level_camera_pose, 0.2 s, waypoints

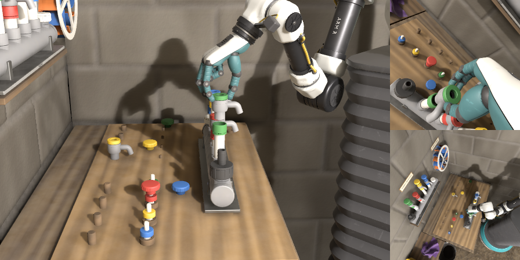R 56 298 1094, 0 100 1, -98 0 -19, 28, tips 15 25 124, 24 68 125, 6 68 125, -10 42 56, -22 42 51. Base. Camera 552, 0 33 94, 100 0 0
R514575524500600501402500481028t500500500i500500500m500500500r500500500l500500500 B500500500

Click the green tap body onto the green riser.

R514575524500600501402500481013t502525492i498486496m500489496l501500500
